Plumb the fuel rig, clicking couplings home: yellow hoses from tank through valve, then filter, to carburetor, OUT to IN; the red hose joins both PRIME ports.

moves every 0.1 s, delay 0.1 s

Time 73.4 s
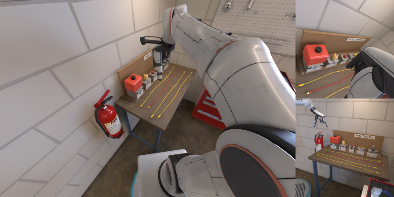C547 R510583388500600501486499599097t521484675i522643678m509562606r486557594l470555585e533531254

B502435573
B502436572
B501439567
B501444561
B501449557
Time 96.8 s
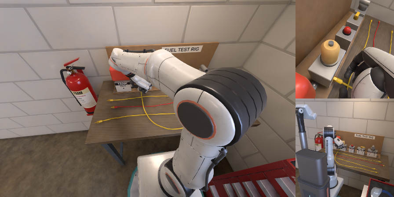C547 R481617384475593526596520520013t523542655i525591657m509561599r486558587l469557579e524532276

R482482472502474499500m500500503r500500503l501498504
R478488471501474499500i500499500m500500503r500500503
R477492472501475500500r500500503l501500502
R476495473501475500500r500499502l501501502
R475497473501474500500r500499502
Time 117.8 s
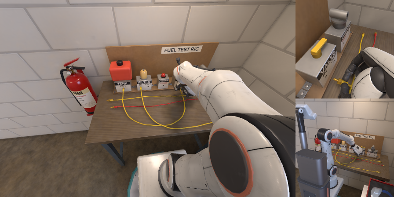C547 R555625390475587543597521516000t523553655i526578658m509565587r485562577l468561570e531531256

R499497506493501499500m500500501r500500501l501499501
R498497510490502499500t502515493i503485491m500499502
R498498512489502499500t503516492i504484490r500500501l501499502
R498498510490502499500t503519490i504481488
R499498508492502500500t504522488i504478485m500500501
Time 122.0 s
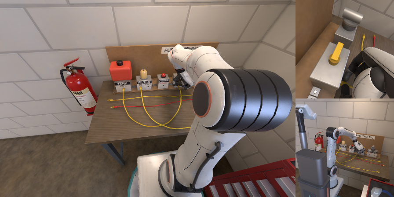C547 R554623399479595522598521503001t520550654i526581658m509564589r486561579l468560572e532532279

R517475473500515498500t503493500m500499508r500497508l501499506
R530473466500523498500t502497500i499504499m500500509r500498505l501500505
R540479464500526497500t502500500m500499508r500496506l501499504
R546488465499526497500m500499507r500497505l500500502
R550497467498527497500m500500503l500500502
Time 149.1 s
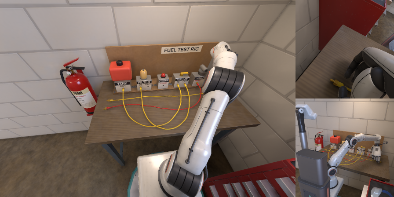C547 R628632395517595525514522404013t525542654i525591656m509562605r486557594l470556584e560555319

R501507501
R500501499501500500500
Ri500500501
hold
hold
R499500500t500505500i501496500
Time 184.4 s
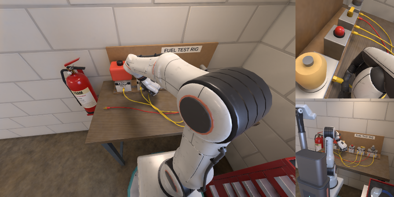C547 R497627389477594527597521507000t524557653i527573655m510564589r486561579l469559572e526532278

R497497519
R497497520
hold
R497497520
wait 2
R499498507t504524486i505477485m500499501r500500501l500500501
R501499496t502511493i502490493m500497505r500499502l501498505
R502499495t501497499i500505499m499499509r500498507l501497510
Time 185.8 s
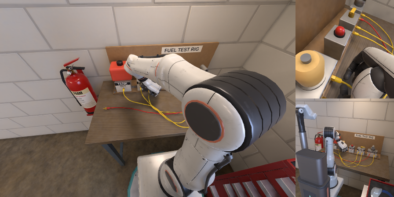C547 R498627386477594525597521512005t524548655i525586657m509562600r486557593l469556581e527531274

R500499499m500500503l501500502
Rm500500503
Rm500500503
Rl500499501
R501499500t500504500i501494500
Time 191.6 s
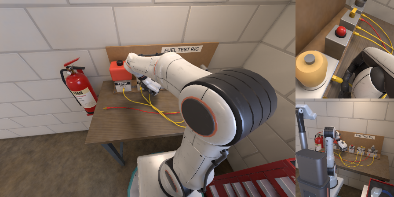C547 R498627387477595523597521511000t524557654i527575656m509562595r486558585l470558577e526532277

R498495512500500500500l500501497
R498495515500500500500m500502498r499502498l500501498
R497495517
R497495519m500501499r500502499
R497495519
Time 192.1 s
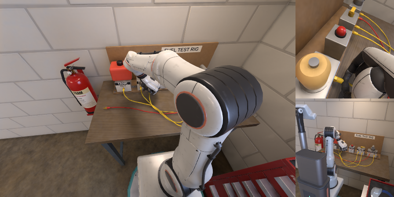C547 R497626389478595522598521506000t523558654i526575656m509564589r486560580l469559572e525532280

hold
hold
R499497506
R501498496
R502499495
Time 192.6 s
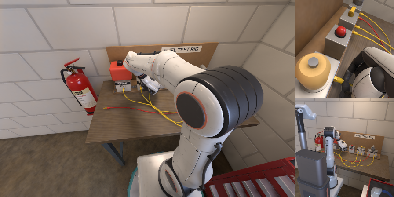C547 R497627388478595523597521507000t523558654i526575656m509564589r486561579l469560572e525532279

hold
Rt506525485i506475483
Rt505521488i505478486m500501498r499502498l500501499
Rt504517490i504482489m500501497r499501497l500501498
Rt504513493i503485492r500502497
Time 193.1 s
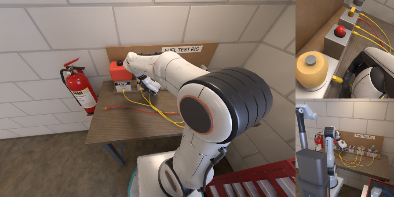C547 R498627386478595522597521508000t523558654i527575656m509564588r486561579l469560572e526532277

R501498498t503511494i502487493m500500499r500501499
Rm500499501r500500501l501499501
Rt504514493i503486492m500499502
Rt504517491i504483490r500500501
Rt504520489i504480488l501500501
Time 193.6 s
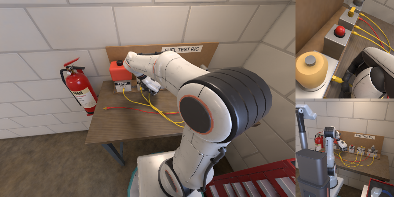C547 R498626386478595522597521507000t523557654i527574656m509564588r486562578l469560571e526532277

Rt505523487i505478485m500500501
Rt504520488i504481487m500500502r500499502l501499502
Rt503507495i501494494m500497505r500497506l501500504
R500499499t502491499i499510499m500496510r500497510l501498506
Rt502486500i498516500m499499514r500497511l501498506
R501497499t501486502i498516501l500498504
R501495499t500492501i499508501m500502505r500499504l500499502
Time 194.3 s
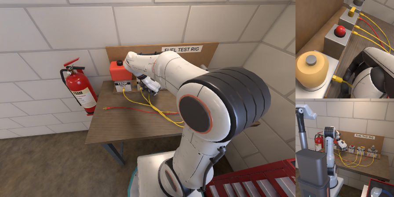C547 R498626387478595522597521507001t525549653i526584656m509560599r486558589l470558578e526532277

R500492496501499500500t500498500i500501500m500501502r500500502l500500502
R500488491501495500500l500500502
R496482486501489500500t500501500i500499500m500500501l500500502
R489476482502481500500l500500502
R482475480502476500500
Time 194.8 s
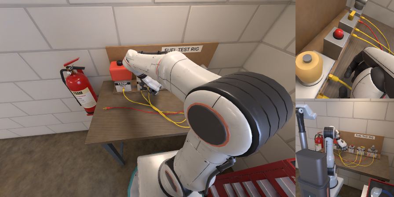C547 R497621383476595521597521516013t525542654i525591657m509562605r486557593l469557582e529531271

R476478480503474500500l501499501
R472484482503475500500l501499501
R468489483502475500500
R466494485502475500500l500499501
R464497486502474500500
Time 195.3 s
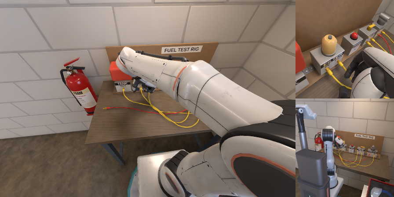C547 R483611373469594513579518559013t525543654i525591657m509562605r486557593l470556584e538531258

R465499486502475501500
R464501487502474501500
R463502488503474501500
R463504488503475501500
R464506488502475501500
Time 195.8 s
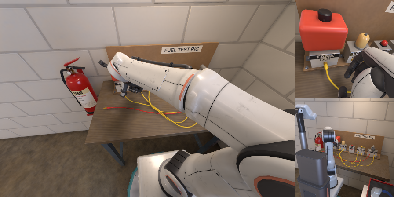C547 R462611364467595501542513590013t525543654i525591657m509562605r486557593l469555584e541532255

R464508489502474501500
R465512490502475502500
R468518490502475502500
R476520492502480501500
R487520496501490501500
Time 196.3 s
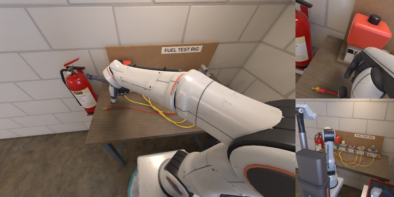C547 R443617357470595490496509599013t525543654i525591657m509562605r486557593l469555585e539531259

R495515498
hold
R501501500
hold
hold
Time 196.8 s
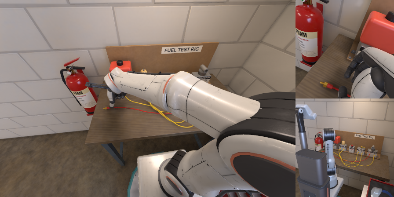C547 R439623356471595488487508599013t525543654i525591657m509562605r486557593l469555585e537531261

hold
hold
R500500501
hold
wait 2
R496504498500499501500
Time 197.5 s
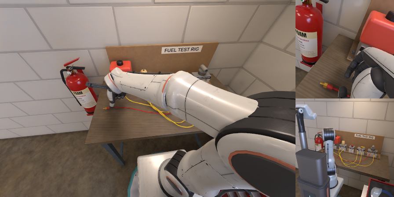C547 R439623356471595488487508599013t525543654i525591657m509562605r486557593l469555585e536531261

R490509496
R486515494499499500500
R485517494500498501500
R487520495
R491520496500499501500
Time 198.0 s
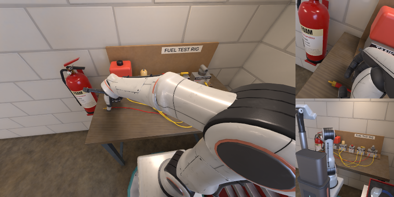C547 R433631354470595487484509598013t525543654i525591657m509562605r486557593l469555585e533530264

R495514498
R498508499
hold
hold
Rt500502500i500497500
R502500499500501499500t500504500i500495500
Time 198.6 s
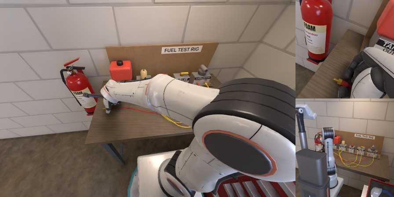C547 R430636353470594487484509598013t525543654i525591656m509562605r486557593l469555585e530531267

Rt500504500
R501500499t500503500i501495500
Rt500502500i501495500
Rt500503500
Rt500503500i500496500
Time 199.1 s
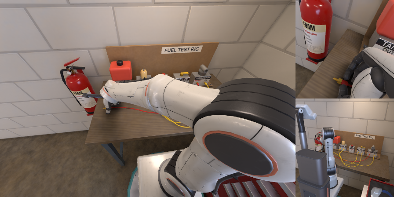C547 R430636353470595487485509598005t525547655i526584656m509562605r486557593l469555585e530531267

Rt500504500i500496500
Rt500504500i500496500
Rt500499500i499500500
Rt501509495i502491495m500500498r500500498l501501498
Rt502520489i504481488m500500495r500500496l501501496
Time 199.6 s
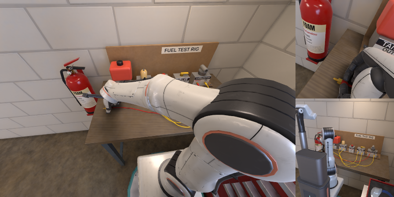C547 R430636353470595487485509598000t525551655i526580657m509562605r486557593l469555585e530531267

Rt504527484i506474483r500500496
Rt503524487i504477485m500500495r500500496l501501496
R501497500500500501500t503521490i504479488m500500496r500500496l501501496
R502489500500501504500t502517492i503483490m500500496r500500496
R506479501500504508500t501512494i502487493m500500496r499501496l500501497
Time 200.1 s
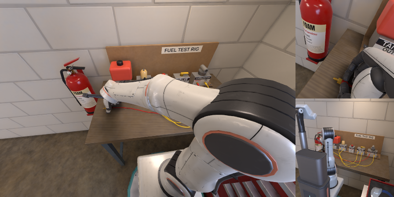C547 R431636353470595487485509598000t525553653i527578656m509562599r486557588l470557579e530531267

R515469505500510511500m500500496r499501496l500501497
R525464509499516512500i501488493m500500496r500501496l500501497
R536468514499521509500t502513494i503486492m500500496r500501496l500501497
R544477518500523504500t503516492i504484490m500501497r500502498
R549487521500524501500t503519490i504481488m500502498r499502498
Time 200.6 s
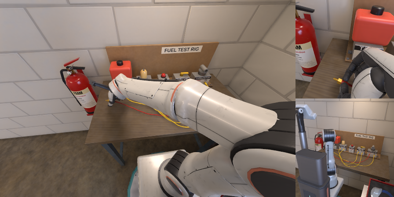C547 R440621357452587496506508599000t524553654i526579657m509562591r486558581l469558574e541531256

R552493523500524501500t503522488i502478486r499502499l500501499
R553497522499524500500t504524486i502476483m500501499r499502499
R554498520499524500500t505527484i506474482
R555499518499524499500
R555499514498524499500i506474482
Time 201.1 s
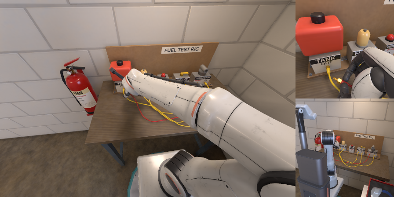C547 R467616370451586516548511587000t524553654i526578656m509564589r485561579l469560572e545533248

R556499510498524500500
R557499507498525500500
R558499504498525500500
R557500502497524500500
R557502502497524500500
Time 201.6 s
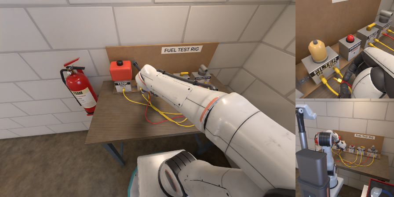C547 R497615376459585533580516558000t525553655i526578656m509564589r485561579l469560572e543534242

R554505505497524500500
R549513512497523501500
R541520519497520501500
R526521520497513500500
R510516516
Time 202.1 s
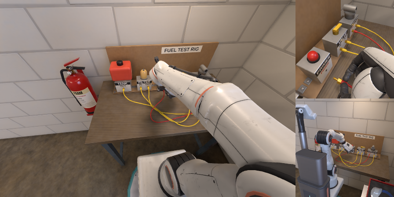C547 R525620382471586542595522520000t525553655i526578656m509564589r485561579l469560572e537532248

R502509509
hold
hold
hold
hold
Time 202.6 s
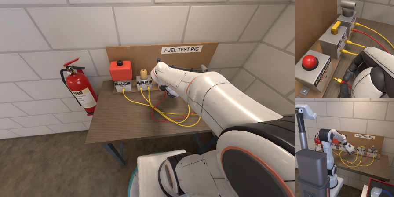C547 R527625386473587542596522516000t525553655i526578656m509564589r485561579l469560572e535531255

R499499503496500499500
R498498507492500498500
R498497510489500498500
R498498510489500498500
R498499509491500499500
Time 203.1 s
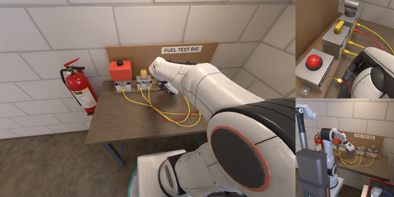C547 R527625388476591533597521513000t525553655i526578656m509564589r485561579l469560572e533531262

R499499507493500499500
R500499505
R501499504
R501500502
R501501501
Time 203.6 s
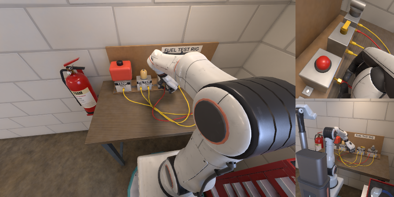C547 R526625392478595523597520511000t525553655i526578656m509564589r485561579l469560572e531531271

R501501501
R501501501
R500499503
R500499505
hold
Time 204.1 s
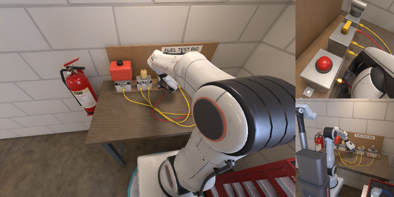C547 R526625393477595524597520511000t525553655i526578656m509564589r485561579l469560572e531531272

R500498503
hold
hold
hold
R500499505499500500500
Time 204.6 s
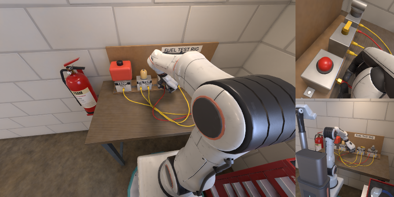C547 R526625393478595524597520511000t525553655i526578656m509564589r485561579l469560572e530531273

R500498508
R500498510499500500500
R499498510499501500500
R498498512499502500500
R498498513500502500500
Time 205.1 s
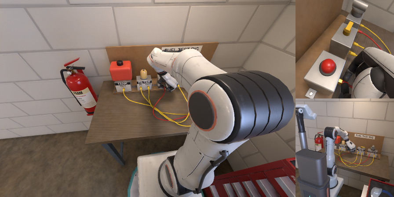C547 R526625395478595522597521509000t522553654i526579657m509564589r485561579l469560572e530531276

R498498511
hold
hold
R500499502
R501499498
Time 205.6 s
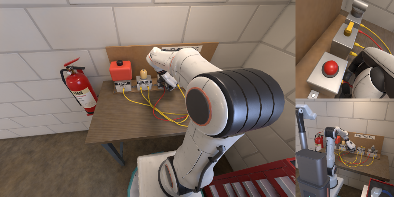C547 R526625397478595522598521507000t521554654i526579657m509564589r485561579l469560572e529531278

R501500497
hold
hold
Rt503514493i503486492
R500499500t499500500i500499500
Rt500499500i500501500
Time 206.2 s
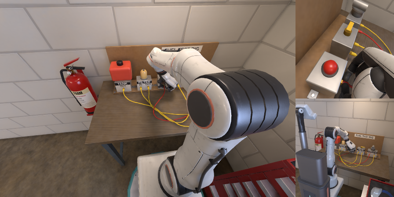C547 R526625396478595522598521507000t522553654i527579657m509564589r485561579l469560572e529531277

Rt500498500i499502500
R500498500t501498500i500502500
R501494498t500497500i499503500
R503488493t501492500i499509499m500498506r500498505l501498504
R506482487t502498500i500503499m500497510l500499505
R514473480t502495500i499505499m500497511r501496506l500498504
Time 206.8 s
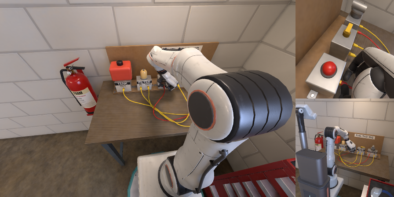C547 R526622395478595522598521507005t522548654i525584657m509563590r485560581l469559573e530531275

R522464474t501491501i499508500m500500509r500498507l501497505
R529462472t500485503i498514500m500502505r500499506l502497505
R534466472t499488502i498512502m500501503r500501505l501500503
R537469473m500500502r500500503l501500502
R539470473r500500503l500500503
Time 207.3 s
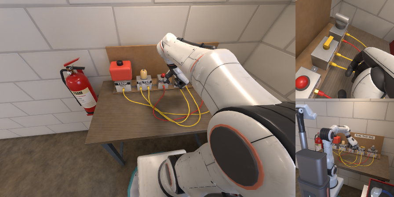C547 R539605382478595523597521508027t523533657i523600657m509562604r486557591l470556581e533531258

R540472475
R541474475l500500502
R543474475
R541477476
R531483482
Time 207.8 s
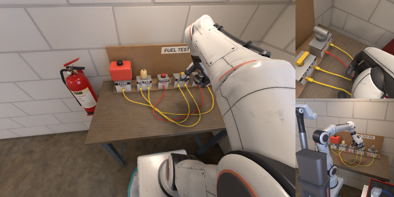C547 R559591370477595523597521508030t523531656i523602658m509562605r486557594l469556584e529533245

R520490489
R510495495
hold
R500500500
hold
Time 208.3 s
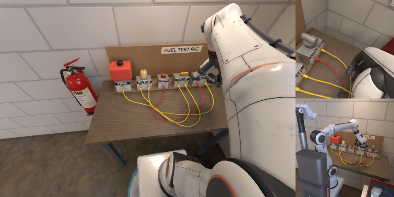C547 R571585363478595522597521508030t523531656i523602658m509562605r486557594l470556584e526534243

hold
hold
hold
R500500500
hold
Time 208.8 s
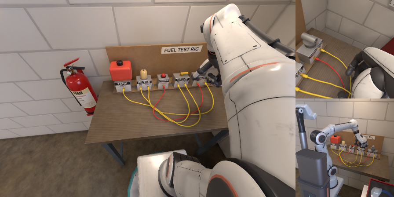C547 R571585363478595522598520507030t523531656i523602658m509562605r486557594l470556584e526534243

hold
R500500500
hold
hold
hold
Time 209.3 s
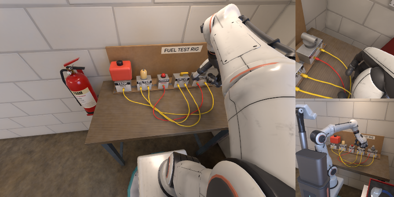C547 R571585363478595522598520507030t523531656i523602658m509562605r486557594l470556584e526534243

done
